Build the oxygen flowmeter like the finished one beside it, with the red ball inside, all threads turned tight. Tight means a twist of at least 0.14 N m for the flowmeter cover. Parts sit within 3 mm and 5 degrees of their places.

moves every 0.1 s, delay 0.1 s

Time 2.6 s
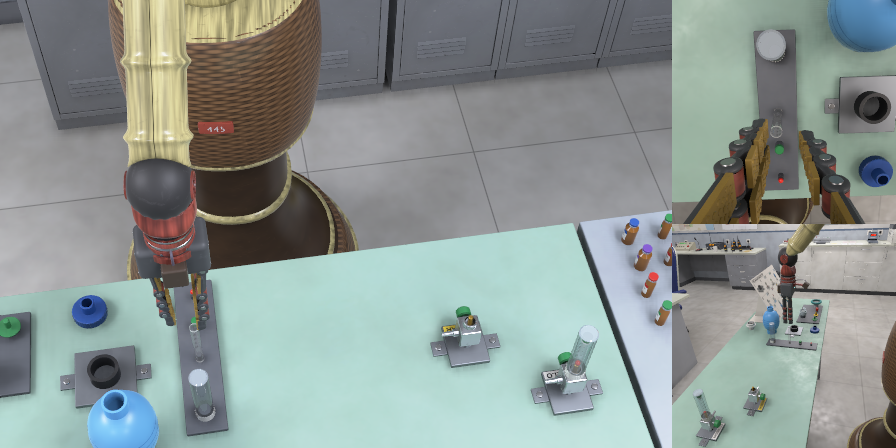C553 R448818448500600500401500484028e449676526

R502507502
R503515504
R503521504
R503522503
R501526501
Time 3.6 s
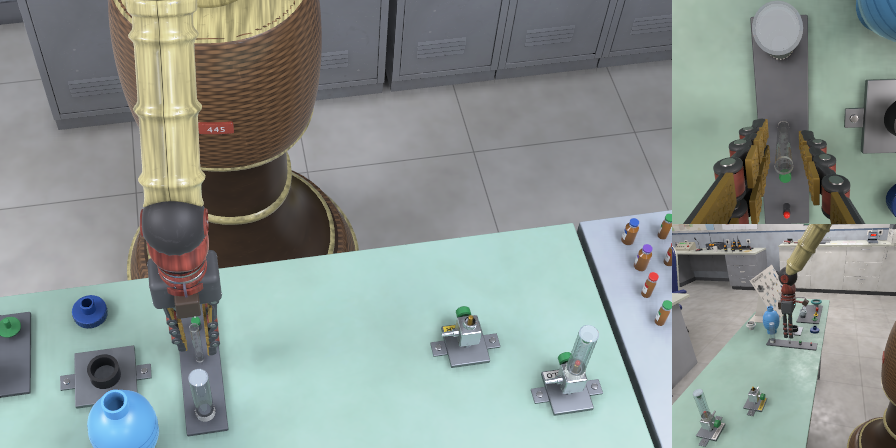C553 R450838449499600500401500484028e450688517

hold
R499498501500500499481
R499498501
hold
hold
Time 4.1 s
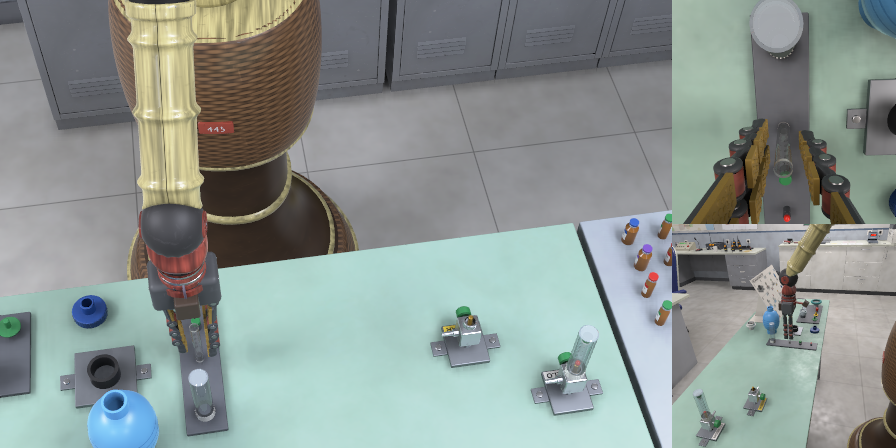C553 R450839449500600500401500484028e450688517

hold
hold
hold
hold
R499498501500500500497
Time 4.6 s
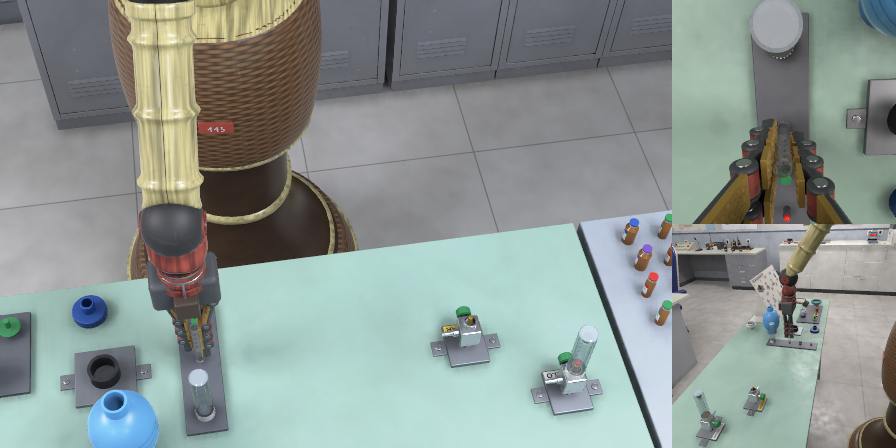C553 R450839449500600500401500484011e450688517

hold
hold
R500488501
R501477501
R510470502
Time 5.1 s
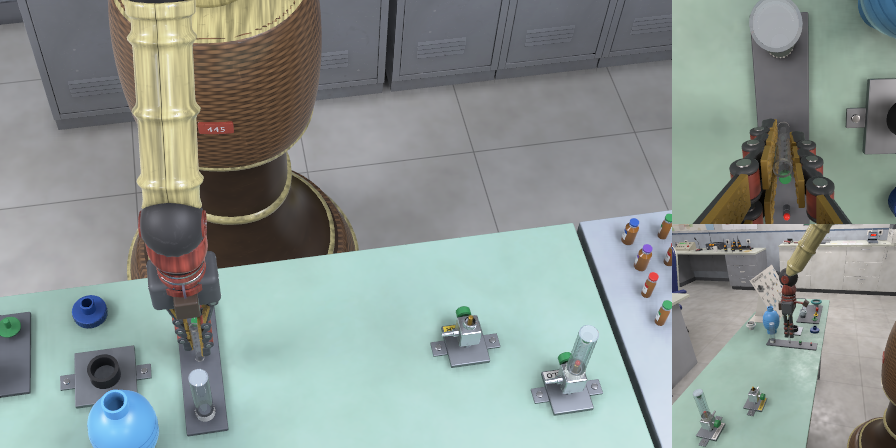C553 R450838449500600500401500484011e450687517

R521470504
R536472503
R546476504
R552480505
R553481505
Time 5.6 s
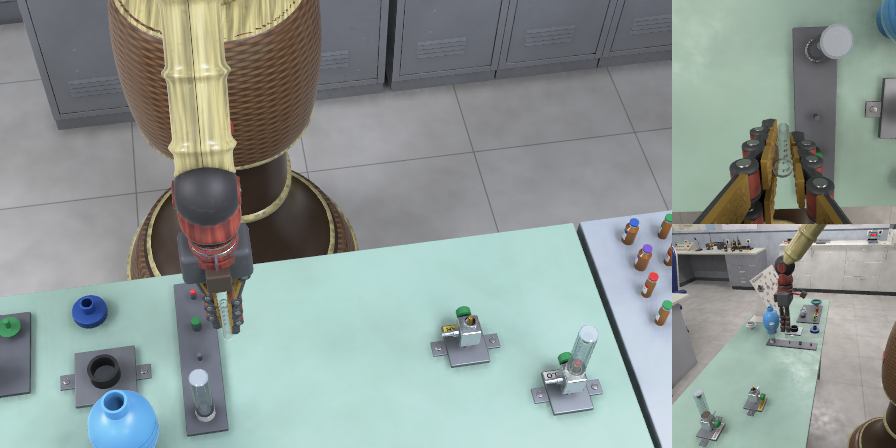C553 R464823450500600500401500484011e457679524

R552483505
R552486505
R553488506
R553488505
R553489505
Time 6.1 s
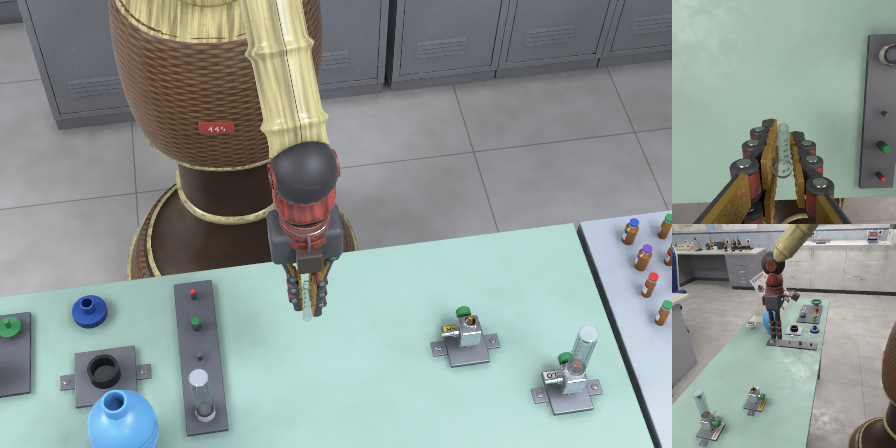C553 R496815452499600500401499484011e474676529

R554491505
R554493506
R554494505
R554495505
R553499505
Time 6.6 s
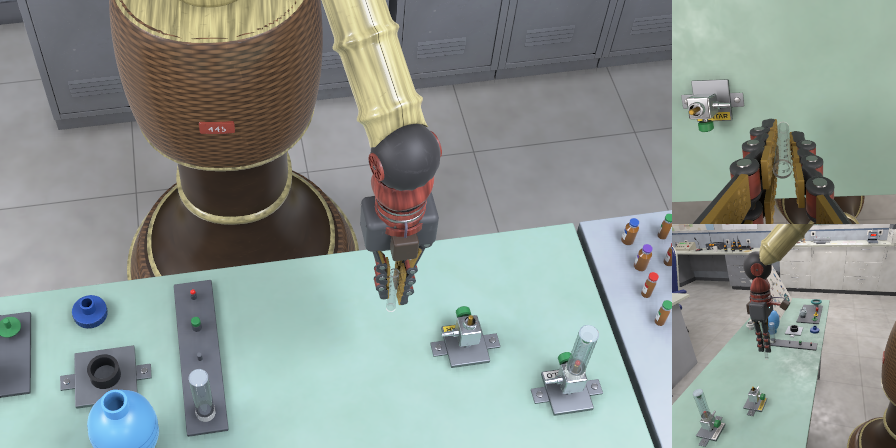C553 R526812454499600500401499484011e488680530

R551503506
R546507505
R532511504
R517512502
R505507501
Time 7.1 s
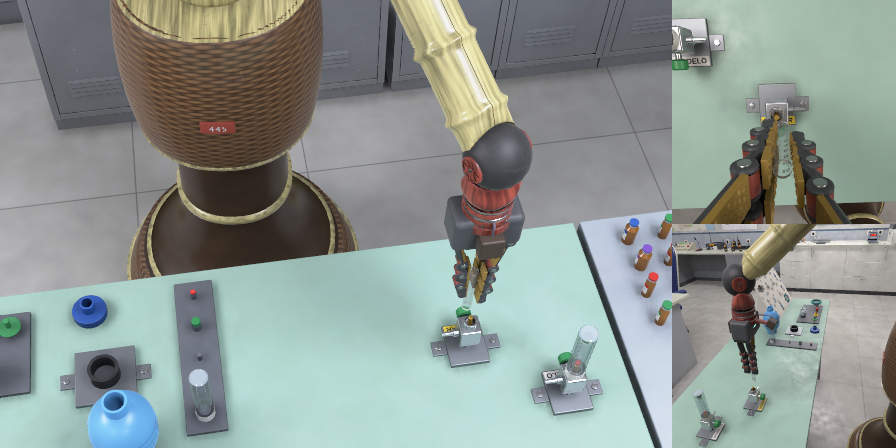C553 R549815456499600500401499484011e499688529

hold
hold
hold
R498504500
R496509499
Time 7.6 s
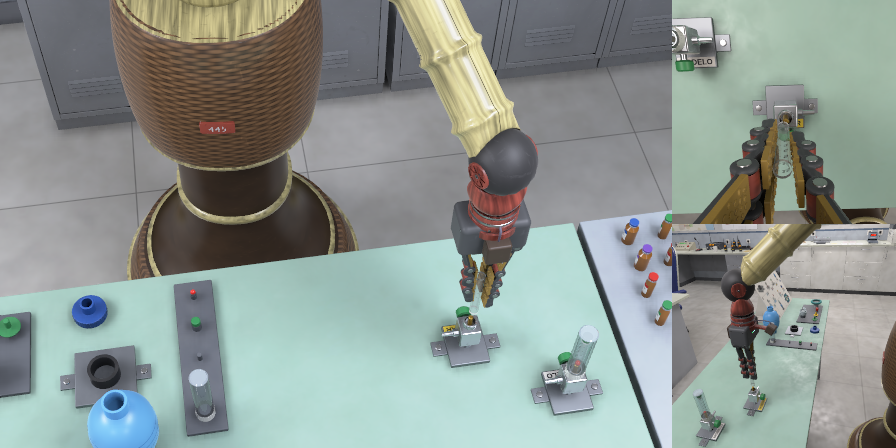C553 R550817456500600500401500484011e500689529

R496512499
R498511500
R499512501
R499511501
R499506501
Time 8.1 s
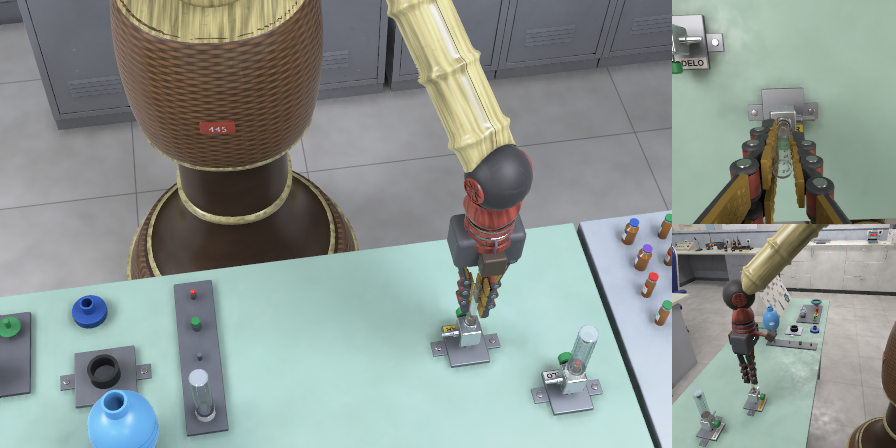C553 R549824455500600500401500484011e501693526

R499500501
hold
hold
R499500501500500500512
hold
hold
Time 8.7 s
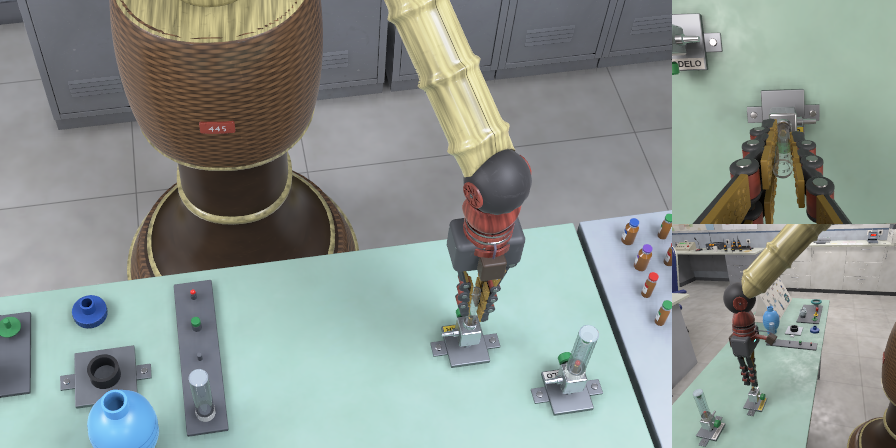C553 R549826455500600500401500484011e501694526

hold
hold
hold
hold
hold
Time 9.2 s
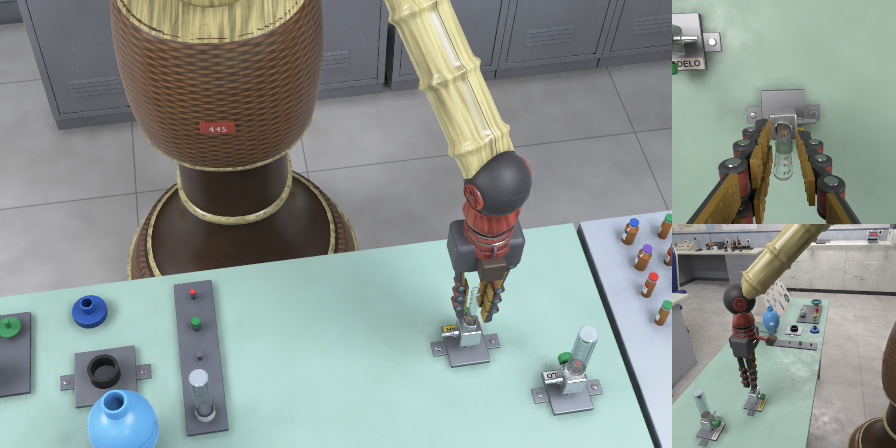C553 R549826455500600500401500484023e501694526

hold
R499498501
hold
R499497501
hold
R499497501
hold
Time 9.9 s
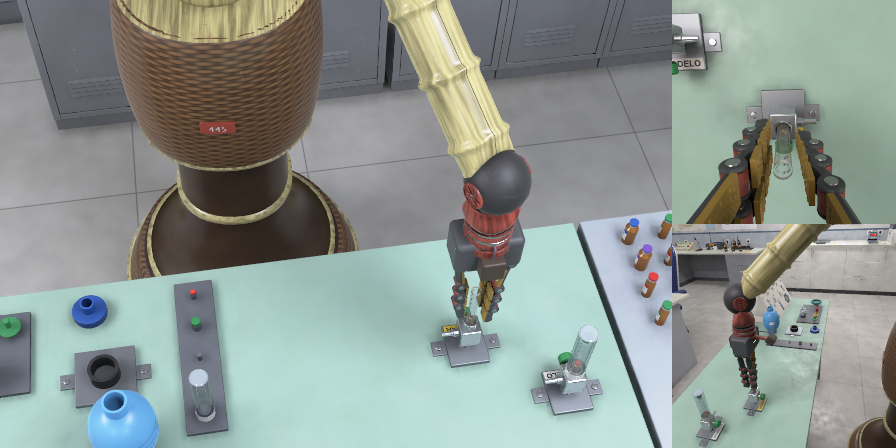C553 R549826455500600500401500484023e501694526

hold
hold
R499484501500500499497
R499469501
R499461501
R496465503
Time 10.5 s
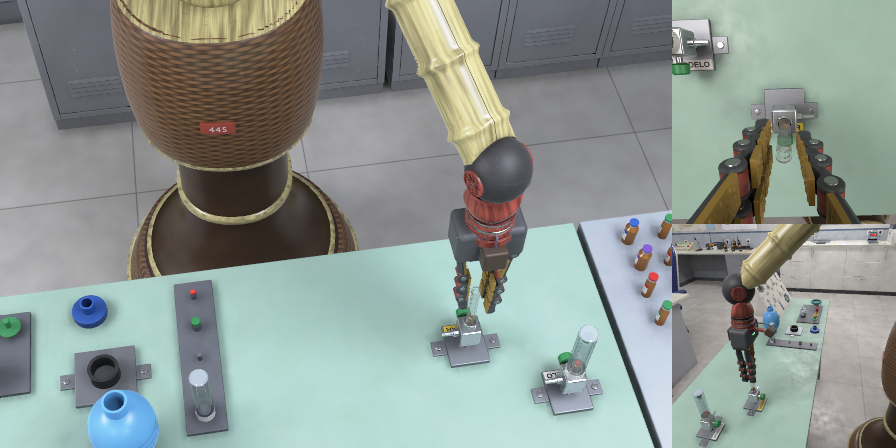C553 R549818455501600500401501484023e499690528

R489472504
R479479504
R464489506
R452496509
R446501511500500501500
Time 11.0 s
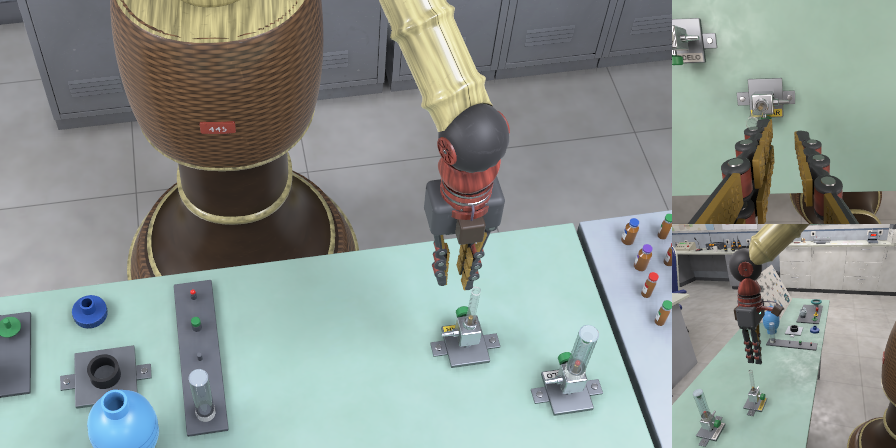C553 R535808458501600500401501484020e489678533

R446504510
R447508510
R448509510
R448510510
R447511510
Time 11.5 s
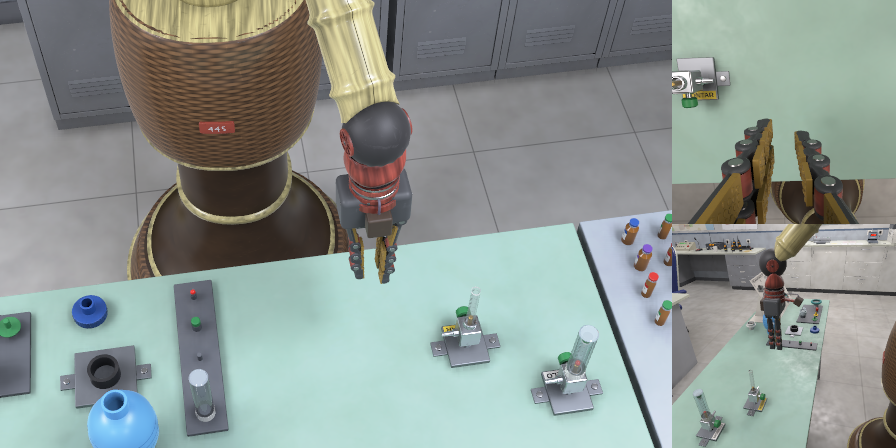C553 R507812463501600500401501484020e476672536

R447513510
R448514510
R448515510
R449515510
R449517510
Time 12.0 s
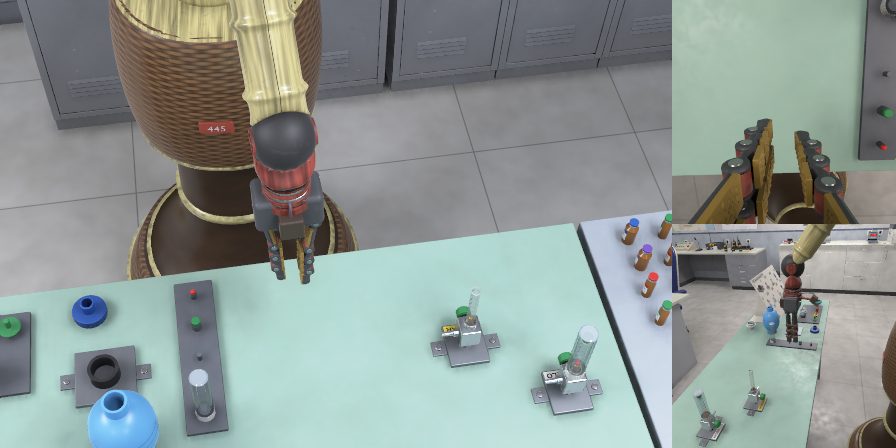C553 R482820468501600500401501484020e466671536

R450518509
R450520509
R451521509
R455524510
R461525508
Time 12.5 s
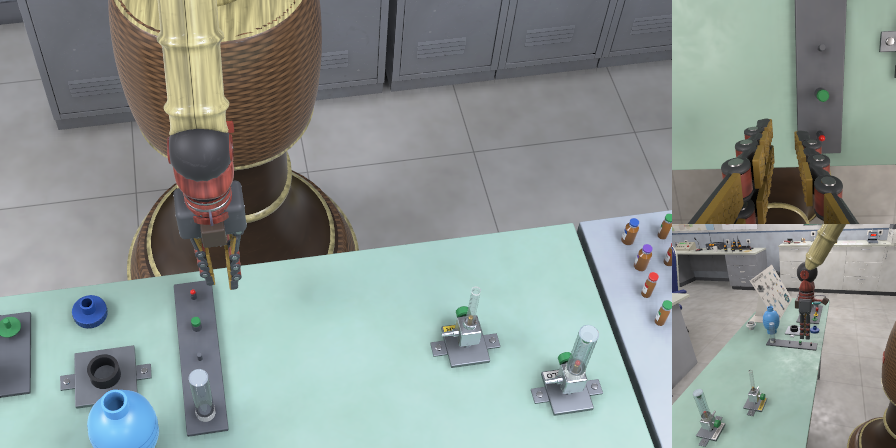C553 R456831473501600500401501484020e454674533

R473523505
R485518502
R495509501
R499502502
hold
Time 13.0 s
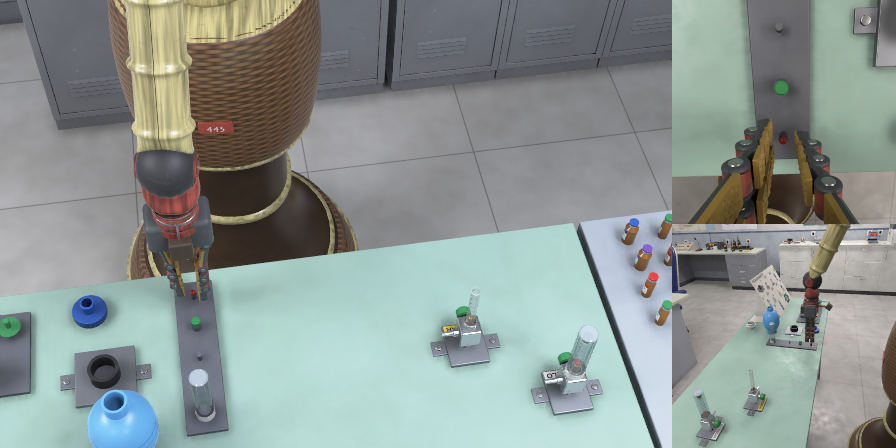C553 R446841475500600500401501484020e447680527

hold
R500504501
R500510501
R500512501
R500509500
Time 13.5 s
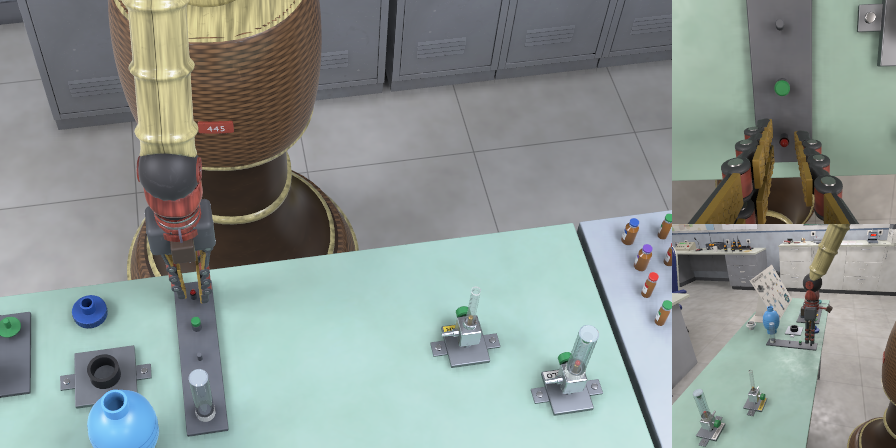C553 R446844475500600500401500484020e447682526

R499504500
hold
R499498501
hold
hold
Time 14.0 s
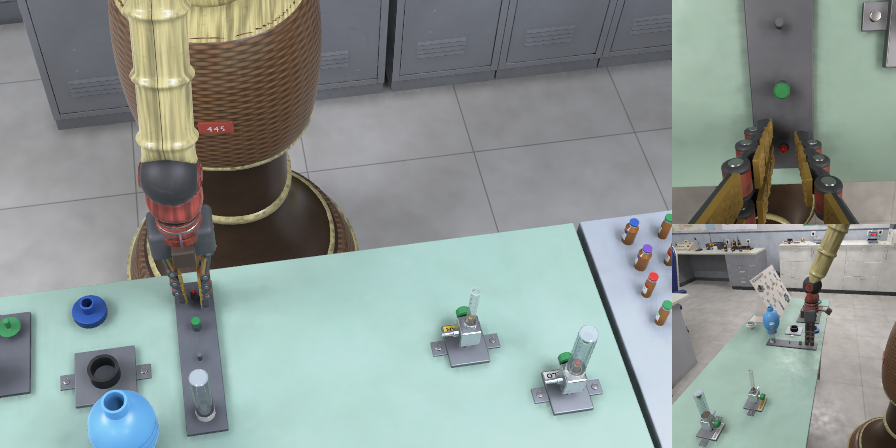C553 R446846475500600500401500484020e447684524

hold
hold
R500499500
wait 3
R500498501500500500487
hold
hold
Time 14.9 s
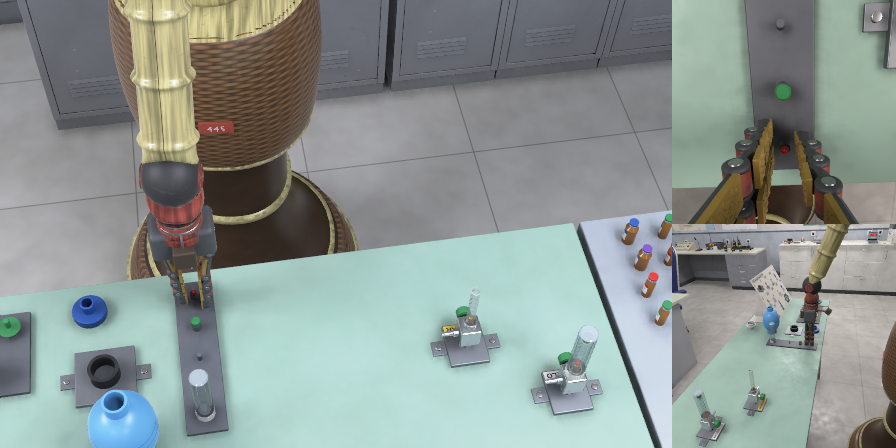C553 R446846475500600500401500484020e447684524

R499499501
hold
hold
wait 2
R500500501500500500497
hold
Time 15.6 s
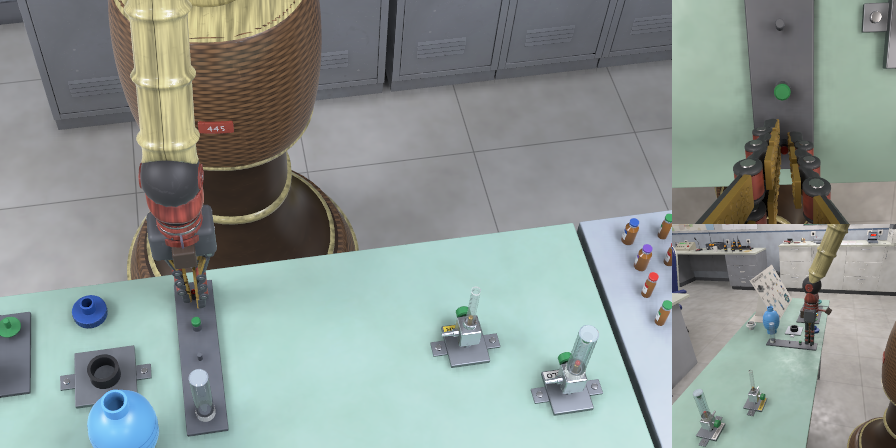C553 R446846475500600500401500484007e447684524

Re499500494
hold
hold
R499500502
hold
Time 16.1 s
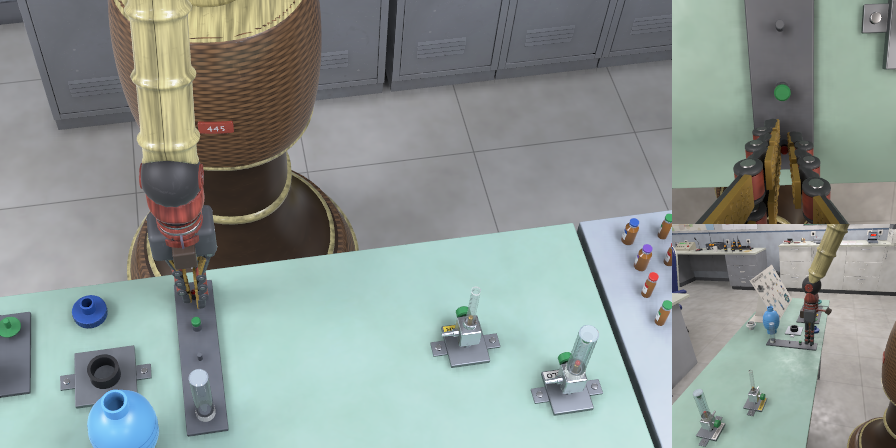C553 R446846474500600500401500484007e448684524

hold
R499495502
R501489502
R507480500
R516474498
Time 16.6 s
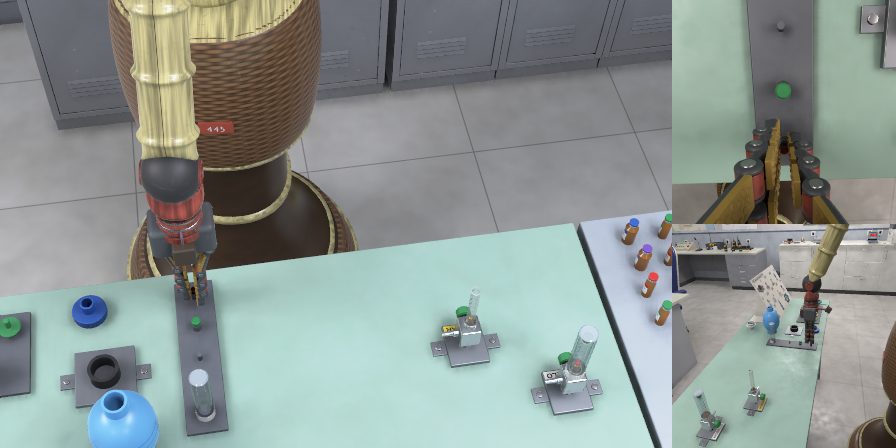C553 R447843475500600500401500484006e448682525

R529470495
R539470493
R546472492
R548473491
R548475491
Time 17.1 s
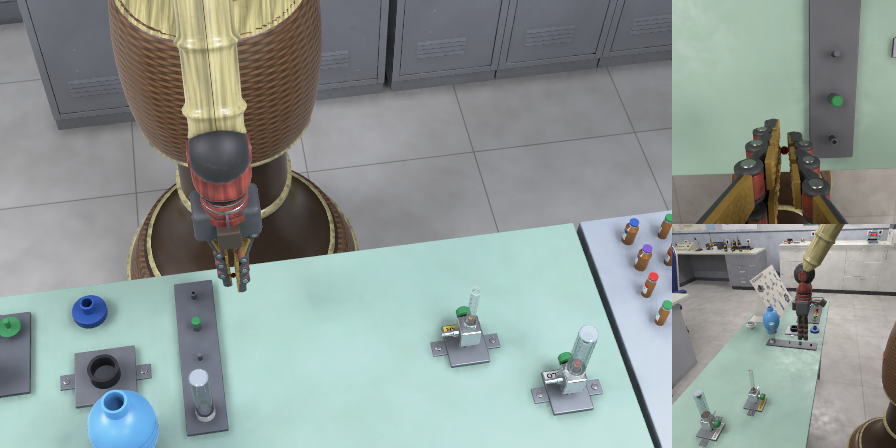C553 R468827470499600500401499484006e460673533

R548477492500500499500
R549479491
R550480491
R550480490
R550482491
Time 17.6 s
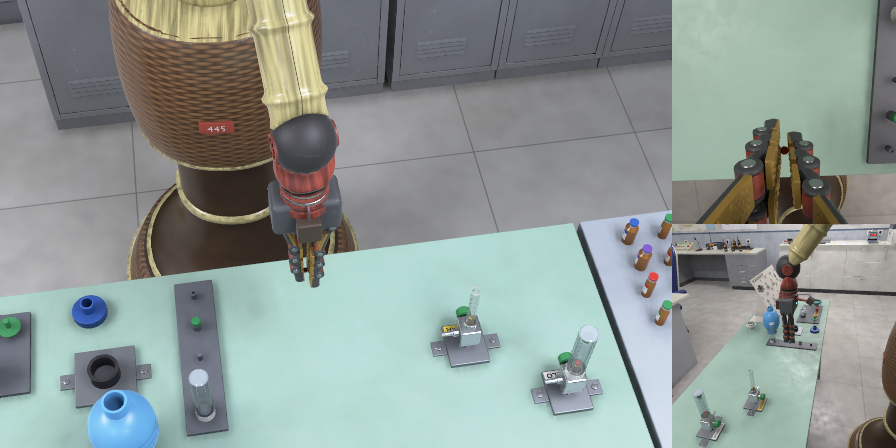C553 R493817465499600500401499484006e469672535

R550482491
R550483492
R551484491
R551486491
R551488490
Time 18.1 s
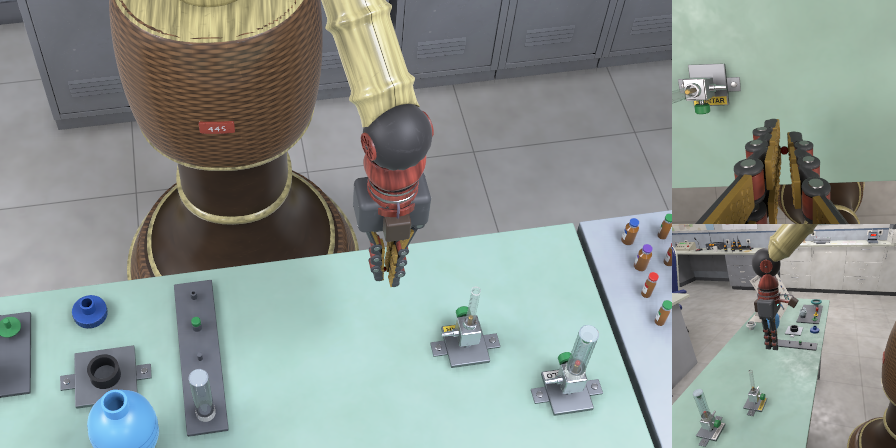C553 R521809459499600500401499484006e482675535

R551490491
R550494491
R545499492
R532506495
R517509498
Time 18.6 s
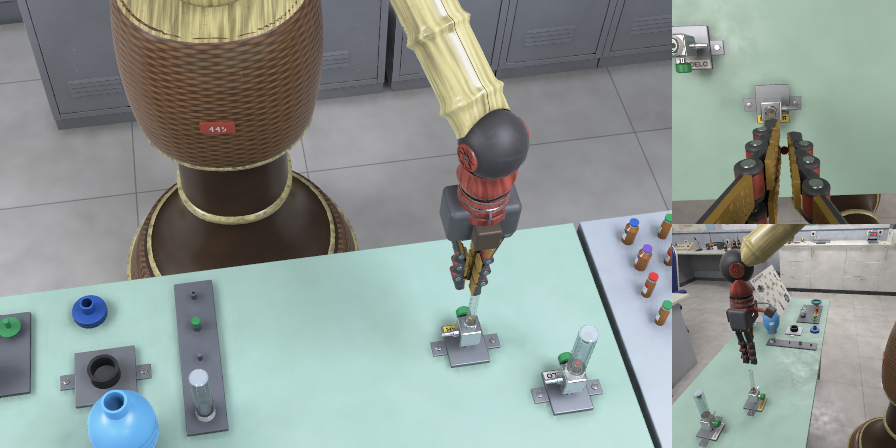C553 R547807454499600500401499484006e496684531

R506506500
hold
hold
hold
R499498501500500499500
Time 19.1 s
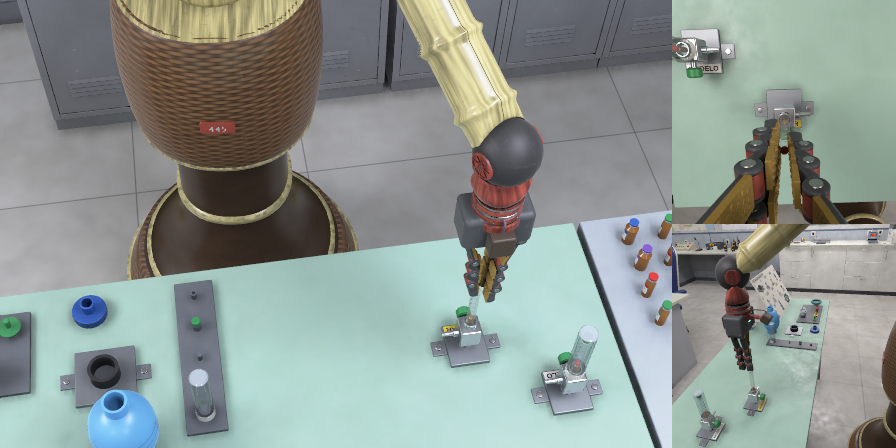C553 R550810453499600500401500484006e498687529

hold
R498500501
R498503501
R498505501
R499505501
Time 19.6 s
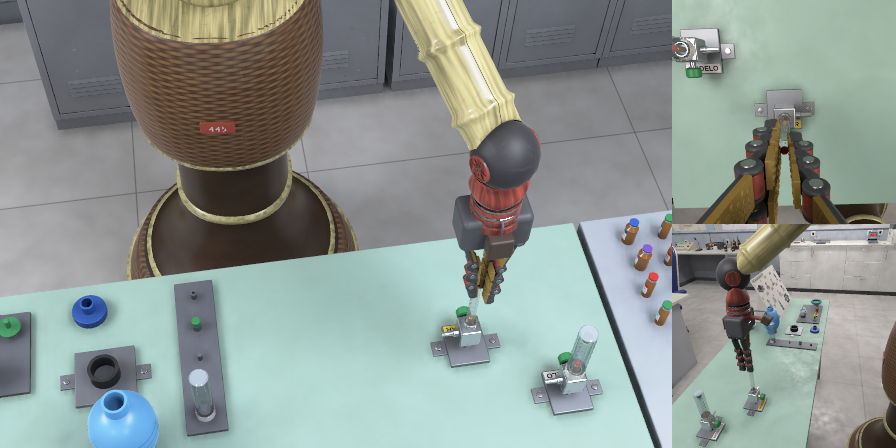C553 R550811453500600500401500484006e498687529

R499503501
hold
hold
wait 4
R499497502
hold
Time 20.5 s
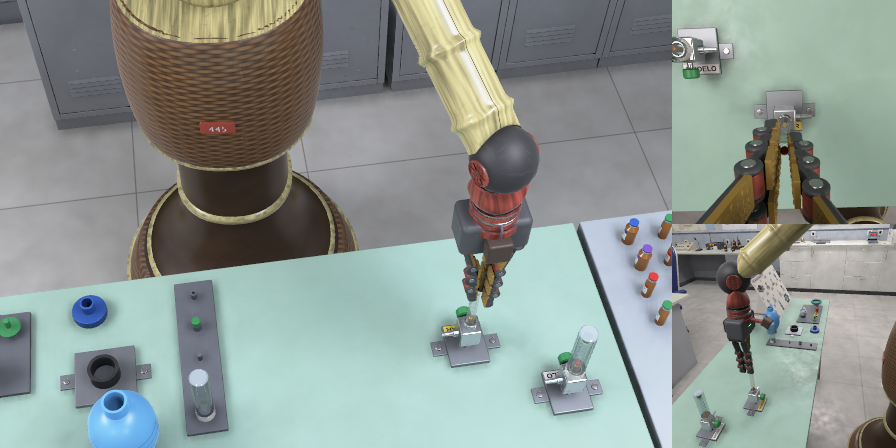C553 R550813453500600500401500484006e499688528

hold
hold
R498498501500500500511
hold
R499498501
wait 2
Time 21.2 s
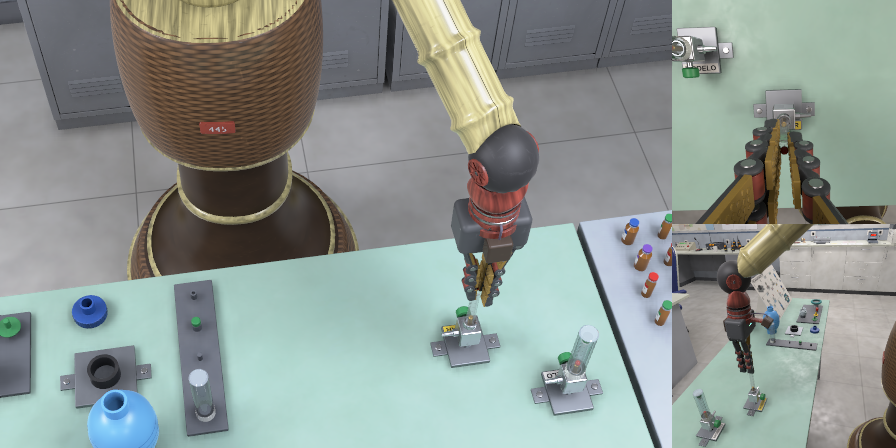C553 R550813454500600500401500484007e499688529

hold
hold
hold
hold
hold
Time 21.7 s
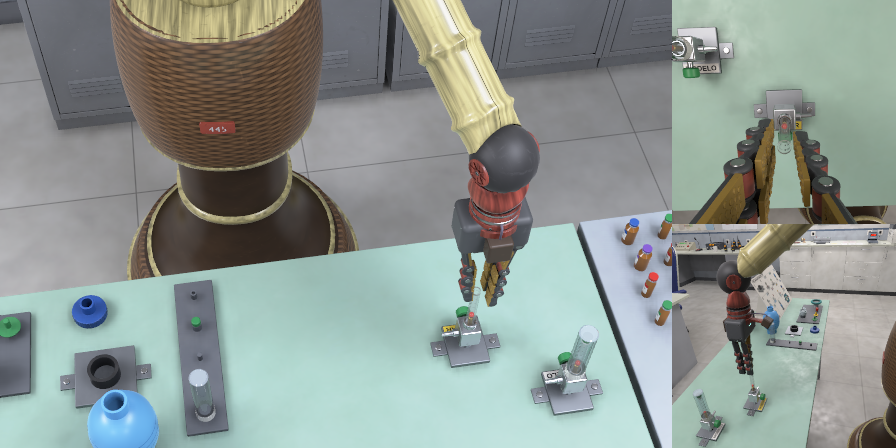C553 R550813454500600500401500484018e499688529

hold
R499495501500500500511
R497492501
R490486502
R480484503
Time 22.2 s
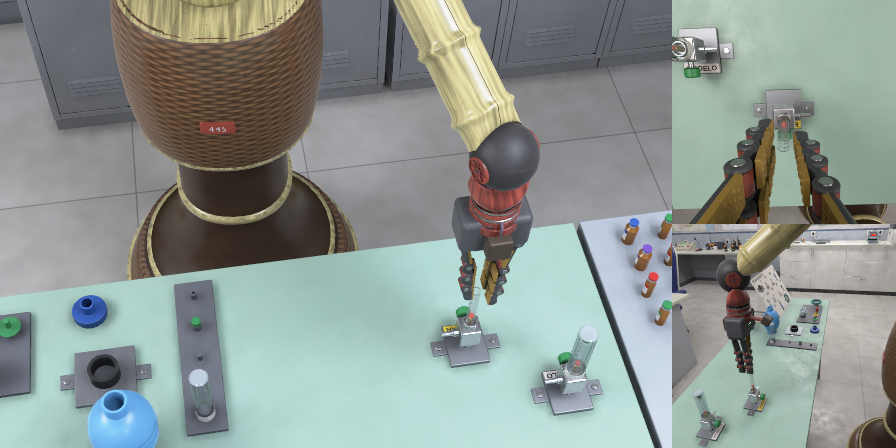C553 R549811454500600500401500484018e498687529

R465486503
R453494505
R447500505
R447504505
R447507505
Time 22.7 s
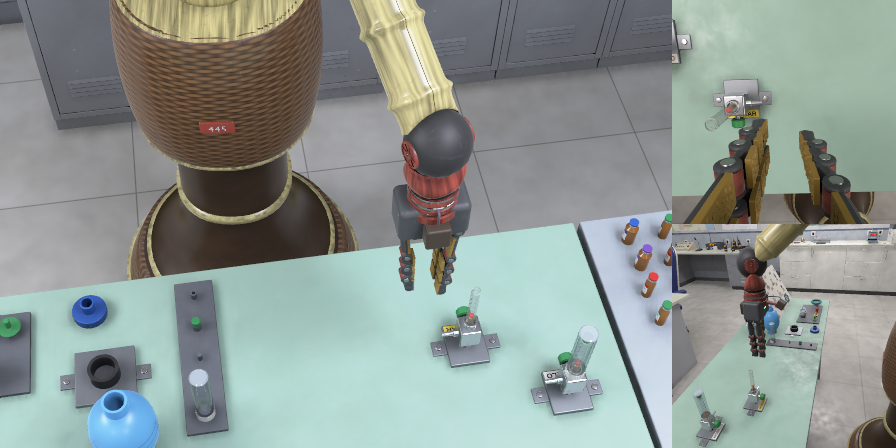C553 R528808455501600500401501484029e487679532

R447509506500500501500
R448510505
R448510505
R448512505
R448513505
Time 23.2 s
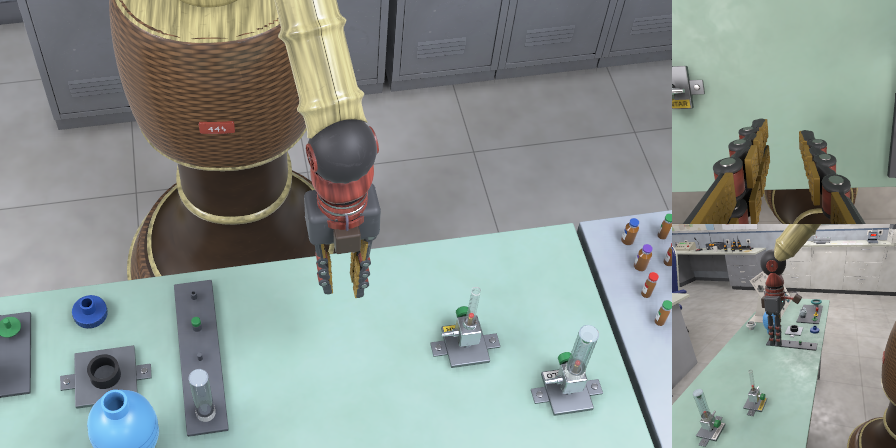C553 R500814458501600500401501484029e474674533

R448514505
R449515505
R449516505
R450517505
R451519505
